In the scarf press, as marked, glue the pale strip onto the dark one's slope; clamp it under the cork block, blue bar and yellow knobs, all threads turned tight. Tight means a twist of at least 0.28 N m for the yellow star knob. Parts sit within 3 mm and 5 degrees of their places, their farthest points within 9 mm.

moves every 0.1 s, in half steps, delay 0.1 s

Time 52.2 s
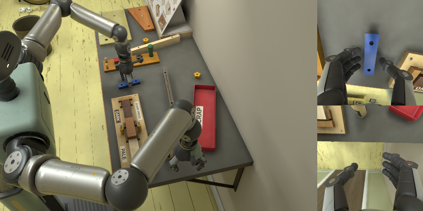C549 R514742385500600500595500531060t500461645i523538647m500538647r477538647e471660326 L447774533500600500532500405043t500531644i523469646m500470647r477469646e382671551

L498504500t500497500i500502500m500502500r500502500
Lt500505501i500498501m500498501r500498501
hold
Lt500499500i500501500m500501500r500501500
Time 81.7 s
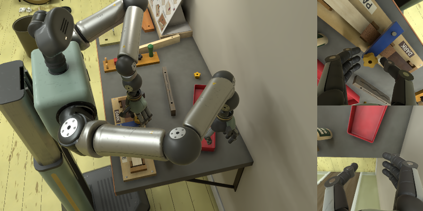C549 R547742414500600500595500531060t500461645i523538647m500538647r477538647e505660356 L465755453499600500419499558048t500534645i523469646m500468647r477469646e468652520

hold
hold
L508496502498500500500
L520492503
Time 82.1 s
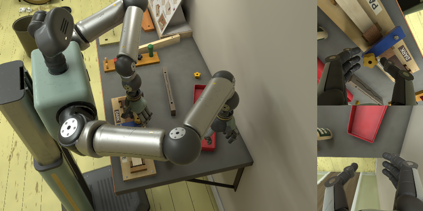C549 R547742414500600500595500531060t500461645i523538647m500538647r477538647e505660356 L465755453500600500416500554048t500534645i523469646m500468647r477469646e468652519

L528492505
L530494505
L534496501
L536498493t500496500
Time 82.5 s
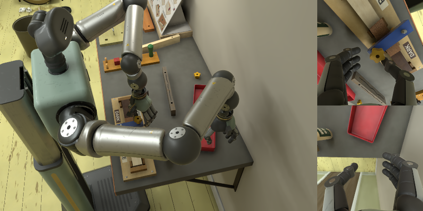C549 R547742414500600500595500531060t500461645i523538647m500538647r477538647e505660356 L471754454499600500415500553052t500537645i523469646m500468647r477469646e468652521

L531498481t500493499
L523498469t500491499
L508500458t500490499
L492500456
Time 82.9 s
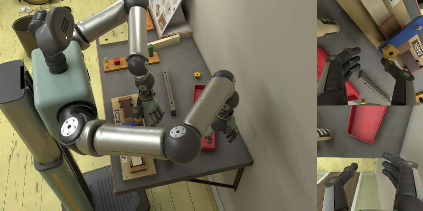C549 R548742415500600500595500531060t500461645i523538647m500538647r477538647e505660356 L478754451500600500416500554048t500534645i523469646m500468647r477469646e469653519

L473498461t500497500
L465498475
L462500493t500502500e500496490
L462502507t500504501
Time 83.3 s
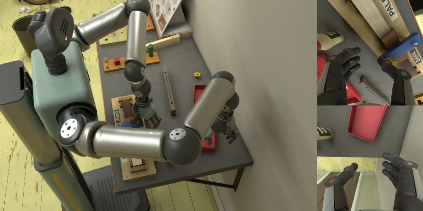C549 R547742414500600500595500531060t500461645i523538647m500538647r477538647e505660355 L473754443500600500416500554041t500527644i523469646m500468647r477469646e471653512

L465502521t500506501
L471502533t500510502
L484502545t500514502
L498502554t500516502
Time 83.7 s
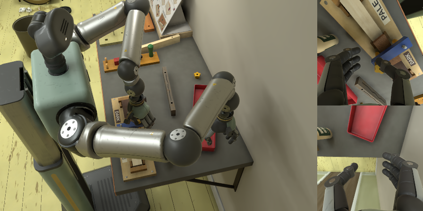C549 R547742413500600500595500531060t500461645i523538647m500538647r477538647e505660356 L467754445500600498415501553036t500522643i523469646m500468647r477469646e470652514

L516502561t500518502
L538502549t500510501
L541504520
L536500493t500497500
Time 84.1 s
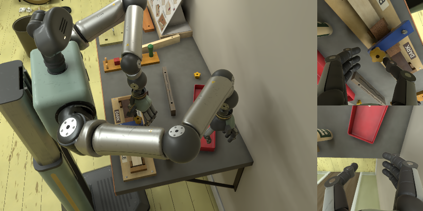C549 R547742416500600499595500531060t500461645i523538647m500538647r477538647e505660357 L471754455500600499415500553055t500541645i523469646m500468647r477469646e468653522

L525496477t500494500
L515496471t500492499
L503498462t500491499
L492498454t500489499e507498462
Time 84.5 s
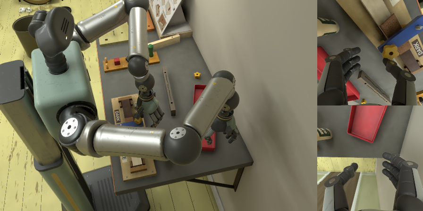C549 R547742414500600500595500531060t500461645i523538647m500538647r477538647e505660356 L478754451500600501416500554053t500539645i523469646m500468647r477469646e469653519

L474498453t500492499
L461500469
L456500488t500502501
L460500507t500504501
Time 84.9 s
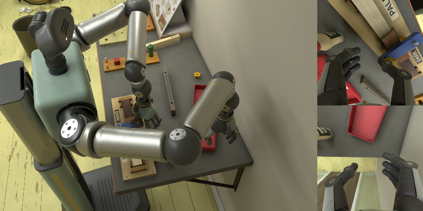C549 R547742413500600500595500531060t500461645i523538647m500538647r477538647e505660355 L473754443500600500416500554042t500528644i523469646m500468647r477469646e471653512

L467500525t500505501
L473502535t500508501
L486502546t500511502
L502500552t500513502
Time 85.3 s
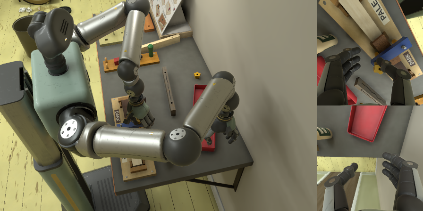C549 R547742413500600500595500531060t500461645i523538647m500538647r477538647e505660356 L467754445499600498415500553039t500525643i523469646m500468647r477469646e470653514

L522500557t500512502
L535502539
L537502515
L534498493t500497500
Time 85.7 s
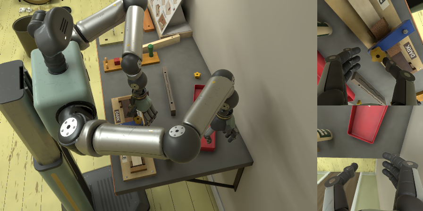C549 R548742415500600499595500531060t500461645i523538647m500538647r477538647e505660357 L471755454500600499415500553053t500539646i523469646m500468647r477469646e468654522

L525498479t500495499e505496480
L517498471t500493499
L505498462t500491499
L492498454t500491499
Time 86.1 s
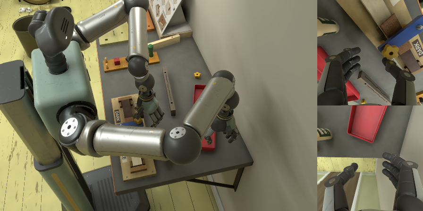C549 R547742414500600500595500531060t500461645i523538647m500538647r477538647e505660356 L478755451500600500416500554051t500537645i523469646m500468647r477469646e469653519

L474498457t500495499
L465498469
L471500477t500502500
L481502483t500504501
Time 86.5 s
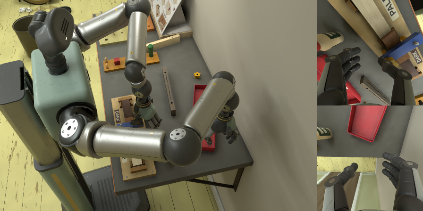C549 R547742413500600500595500531060t500461645i523538647m500538647r477538647e505660355 L473754443500600500416500554042t500528644i523469646m500468647r477469646e471654512

L474502491t500504501
L458502500
L453500520
L460500543t500502500e491494538
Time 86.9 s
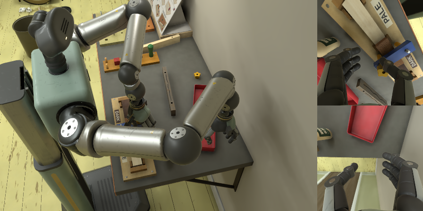C549 R548742414500600500595500531060t500461645i523538647m500538647r477538647e505660356 L467755442500600500416500554046t500532645i523469646m500468647r477469646e472654509

L480504557
L500506558
L505506538
L501502516
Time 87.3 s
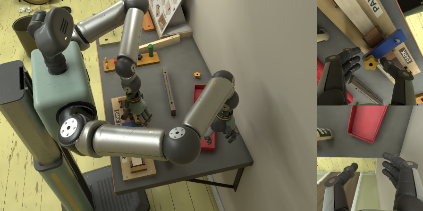C549 R547742414500600500595500531060t500461645i523538647m500538647r477538647e505660356 L464756453500600499415500553047t500533645i523469646m500468647r477469646e469654519

hold
hold
hold
hold
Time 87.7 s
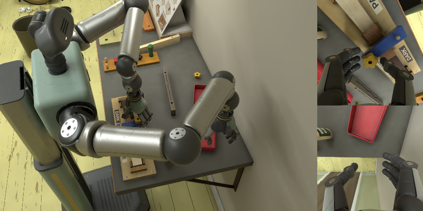C549 R547742414500600500595500531060t500461645i523538647m500538647r477538647e505660356 L465756453500600500415500553047t500533645i523469646m500468647r477469646e469654521

L508494500
L518488501
L524488503
L530492503
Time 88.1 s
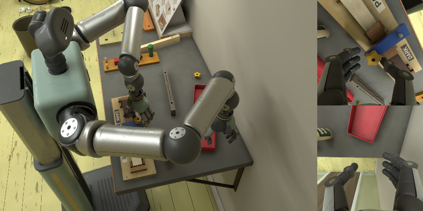C549 R547742414500600500595500531060t500461645i523538647m500538647r477538647e505660356 L467755453500600500415500553048t500534645i523469646m500468647r477469646e469654521

L536496501t500498500
L536498493500500498500t500495500
L531498481t500493499
L523498469t500491499
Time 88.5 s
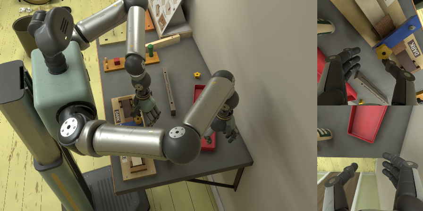C549 R547742414500600500595500531060t500461645i523538647m500538647r477538647e505660356 L475755454500600500416500554053t500539645i523469646m500468647r477469646e469654521

L508498458t500490499
L494498454t500492499e509498462
L492498460
L497500472
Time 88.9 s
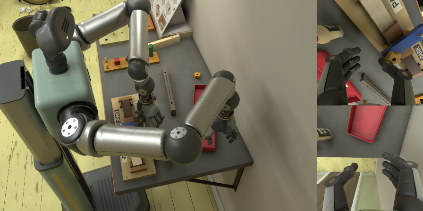C549 R548742414500600500595500531060t500461645i523538647m500538647r477538647e505660356 L477754446500600500416500554043t500529644i523469646m500468647r477469646e470654514

L489502476t500503500
L473502475t500504501
L452500486
L440500504
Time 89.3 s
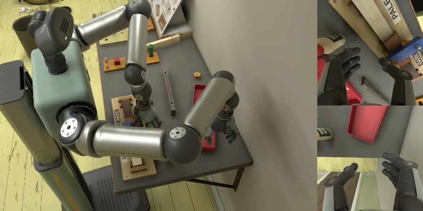C549 R547742414500600500595500531060t500461645i523538647m500538647r477538647e505660356 L474755440500600500416500554045t500531645i523469646m500468647r477469646e472654509

L443498528
L456500548t500501500e490496542
L482504559e488498554
L502508558e488504556
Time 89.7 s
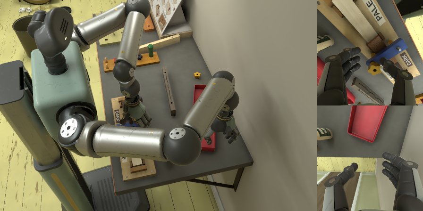C549 R547742414500600500595500531060t500461645i523538647m500538647r477538647e505660356 L463755447501600500416501554047t500532645i523469646m500468647r477469646e471654513

L505506536
L502502512
L498498500
hold
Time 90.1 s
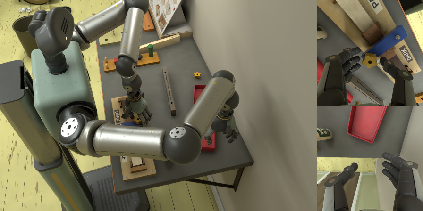C549 R547742414500600500595500531060t500461645i523538647m500538647r477538647e505660356 L465756453500600500416500553047t500533645i523469646m500468647r477469646e469654520

hold
hold
Lt500496500i500503500m500504500r500503500
L498498502500502502500t500493500i500507500m500507500r500507500
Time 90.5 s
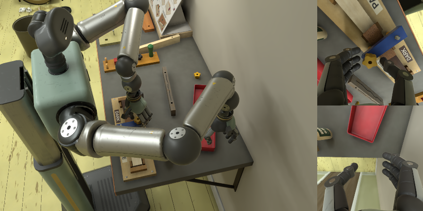C549 R547742414500600500595500531060t500461645i523538647m500538647r477538647e505660356 L465756453500600500416500554047t500533645i523469646m500468647r477469646e469654520

Lt500489500i500510500m500510500r500510500
L496500502500504500500t500488500i500511500m500512500r500511500
L496500504500510500500t500488500i500512500m500512500r500512500
L496498504500520500500t500495498i500501500m500503499r500501500
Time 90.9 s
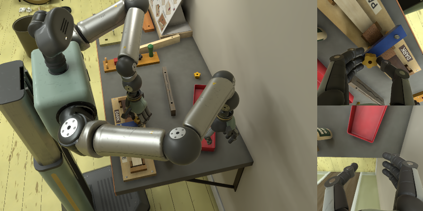C549 R547742414500600500595500531060t500461645i523538647m500538647r477538647e505660356 L464756453500600500417500556030t500524646i523479647m500476648r477479646e469654520

L498500504500550500500t500484493i500504498m500510496r500504498
L500500504500580500500t500474487i500508496m500517493r500508496
L500498502500596500500t500473486i500510495m500519493r500510495e494484496
L502498500500598498500t500472486i500511496m500524492r500511496
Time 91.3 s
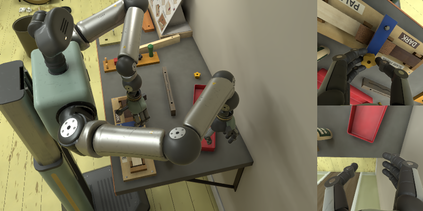C549 R547742414500600500595500531060t500461645i523538647m500538647r477538647e505660356 L464756454499600500448499586028t500520644i523486644m500474647r477486644e469654521

L502498498500598498500m500527491
L502496498500600500500i500506499m500528491e494484494
L502496498500600500500r500502500
L500496498500600500500i500504499
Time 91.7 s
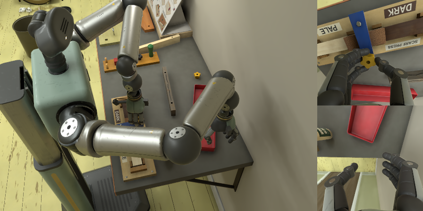C549 R547742414500600500595500531060t500461645i523538647m500538647r477538647e505660356 L465756454500600500519500598027t500519644i523490643m500474647r477492642e468650520

L500496498502600500500e494482490
L498496498502596498500
L498496498500586498500
L498498498500576500500
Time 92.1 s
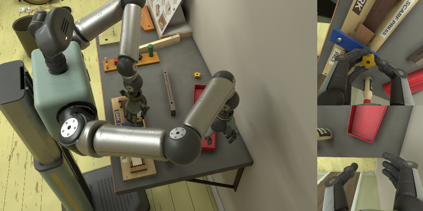C549 R547742414500600500595500531060t500461645i523538647m500538647r477538647e505660356 L466756454500600500579500562027t500519644i523490644m500473647r477491643e466647518

L496496500500568500500e494486490
L496496500500568498500
L496498500502568498500t500474487m500529489r500503498
L496496500502568498500
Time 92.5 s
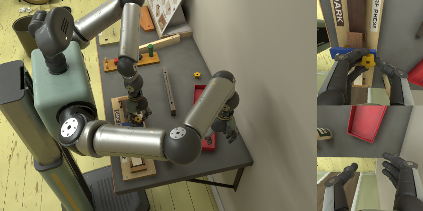C549 R547742414500600500595500531060t500461645i523538647m500538647r477538647e505660356 L466756453500600500599501515027t500518644i523490644m500473647r477492643e466645517

L496496500500568498500
L496496502500568498500e492486496
L496496502500568498500
L496496502500568498500
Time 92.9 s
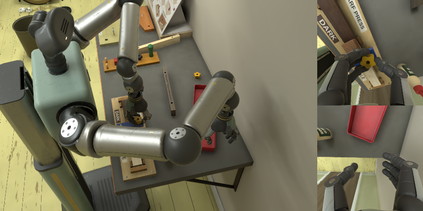C549 R547742414500600500595500531060t500461645i523538647m500538647r477538647e505660356 L466757453500600500594500466027t500518644i523490644m500473647r477492642e465643515

L496496502500568500500
L496496504500568500500e494486494
L496496504500570498500
L496496504500566498500r500501500
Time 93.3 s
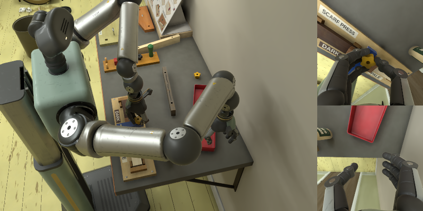C549 R547742414500600500595500531060t500461645i523538647m500538647r477538647e505660356 L466757452499600500567501425027t500519644i523490644m500473647r477493642e464641513

L496496504498552498500
L496496506498536498500
L498498502500488500500
Lt500474488m500530489r500498501
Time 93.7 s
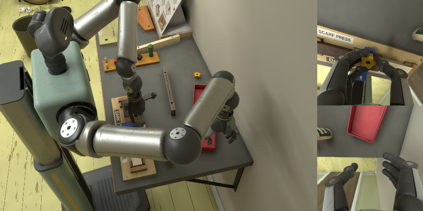C549 R547742414500600500595500531060t500461645i523538647m500538647r477538647e505660356 L465757452500600500543500410028t500519644i523490644m500473647r477494642e463639513

hold
Lr500501500
hold
Lt500486494i500502499m500518495
Lt500499500i500501500m500502500r500500499
Lt500501500i500499500m500499500r500499500
hold
Lt500500499i500498500m500499500r500498501
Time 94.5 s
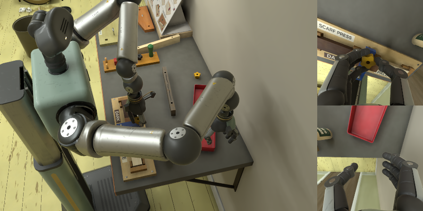C549 R547742414500600500595500531060t500461645i523538647m500538647r477538647e505660356 L465756452499600500551501414031t500520644i523490644m500471648r477492642e464640512

Lt500500499i500498500r500497501
Lt500504500i500494501m500496500r500493501
L498496504t500510500i500483502m500493499r500481503
Lt500514501i500477502m500490499r500476504
L498498502t500511501i500480502m500494499r500471503
L496490500i500490501m500498500r500485502
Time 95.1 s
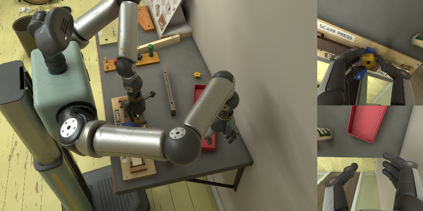C549 R547742414500600500595500531060t500461645i523538647m500538647r477538647e505660356 L465756452500600500551500414045t500528644i523476645m500465647r477478645e464640513

L496474500i500497501m500501500r500496501
L502460504500496500500m500503500r500503500
L509456514500488500500m500503500
L525466533500470500500m500503500r500502500e477482537
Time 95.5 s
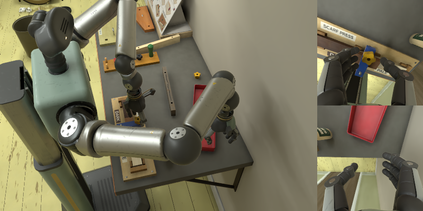C549 R547742414500600500595500531060t500461645i523538647m500538647r477538647e505660356 L466751453500600500552500414053t500534645i523466647m500463647r477465647e461637515

L546486560500446500500m500503500
L563502580502426500500
L571508593502416500500
L577506595500412498500
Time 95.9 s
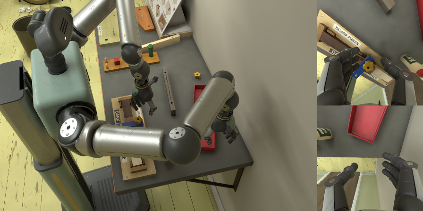C549 R547742414500600500595500531060t500461645i523538647m500538647r477538647e505660356 L475748464499600500579501439050t500534645i523467647m500466647r477467647e457637525

L577506595500412498500e486524558
L573506595502414498500
L575506595502414498500
L575506595502412500500
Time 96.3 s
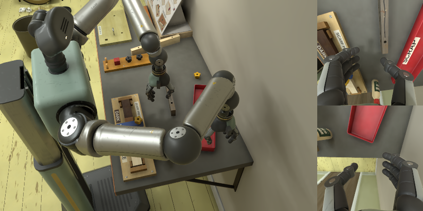C549 R547742414500600500595500531060t500461645i523538647m500538647r477538647e505660356 L492749484499600500600501499050t500534645i523467647m500467647r477467647e454642539

L575506593502414500500
L575506593502414498500e505528516
L577506593502414498500e510528508
L575506593502414498500e516532503
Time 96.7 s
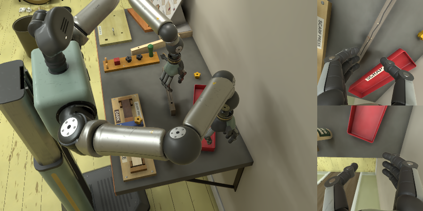C549 R547742414500600500595500531060t500461645i523538647m500538647r477538647e505660356 L509751505499600500579501561050t500534645i523467647m500467647r477467647e454649545

L575506593502414498500
L575506593502414498500
L575510591502414498500
L571522589502418498500
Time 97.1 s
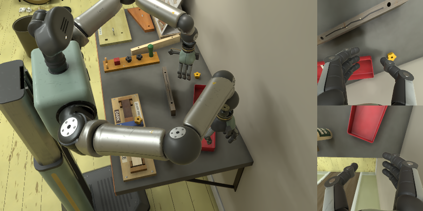C549 R547742414500600500595500531060t500461645i523538647m500538647r477538647e505659356 L526752525498600500526500597050t500534645i523467647m500467647r477467647e458656545

L561542576502430498500
L542550554502450498500
L523546529502472498500
L508530510502490498500
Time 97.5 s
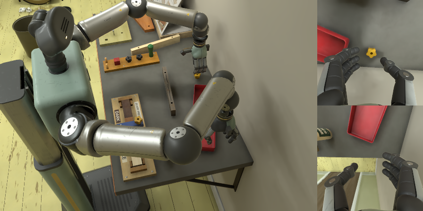C549 R548742414500600500595500531060t500461645i523538647m500538647r477538647e505659355 L539760541498600500474500597050t500534645i523467647m500467647r477467647e467669538

L498512502
hold
L496498500500500498500
hold
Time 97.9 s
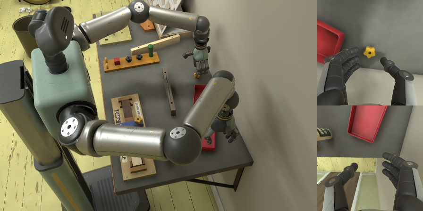C549 R547742414500600500595500531060t500461645i523538647m500538647r477538647e505659355 L541764542499600500470499595050t500534645i523467647m500467647r477467647e468673536

hold
hold
hold
L494496498
hold
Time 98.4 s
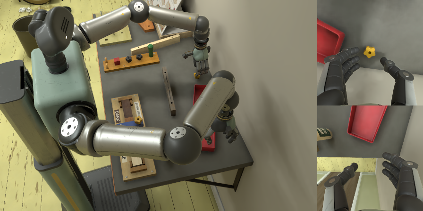C549 R547742414500600500595500531060t500461645i523538647m500538647r477538647e505659355 L541764542499600500470500595050t500534645i523467647m500467647r477467647e468673537

L494498500
hold
hold
L494514498500496500500t500498500i500502500m500502500r500501500
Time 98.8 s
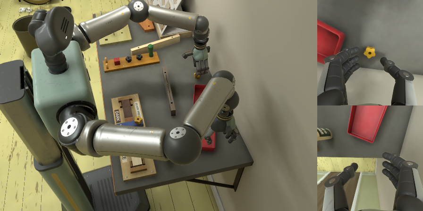C549 R547742414500600500595500531060t500461645i523538647m500538647r477538647e505659355 L540764542499600500470500595050t500534645i523467647m500467647r477467647e468672537

L492530498500492500500t500497500i500501500
L492538498t500493498i500504499m500504499r500504499
L494534500498496498500t500499500i500501500m500501500r500501500
L496530500t500501500i500501500r500501500
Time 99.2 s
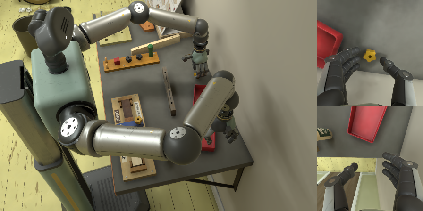C549 R547742414500600500595500531060t500461645i523538647m500538647r477538647e505659355 L540769542499600500466500594045t500532645i523468647m500469647r477468646e468676538

L496526500
L496514498
hold
hold
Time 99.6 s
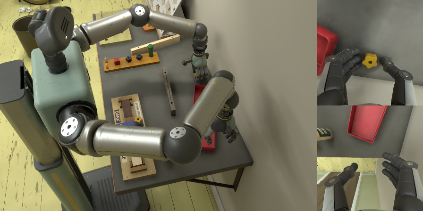C549 R547742414500600500595500531060t500461645i523538647m500538647r477538647e505659355 L540775542500600499465500594046t500532645i523469646m500469647r477469646e468679538

L496498500t500499500i500502500m500502500r500501500
Lt500495500i500505500m500506500r500505500
Lt500492500i500508500m500509500r500508500
Lt500489500i500510500m500511500r500511500
Lt500497500i500502500m500502500r500501500
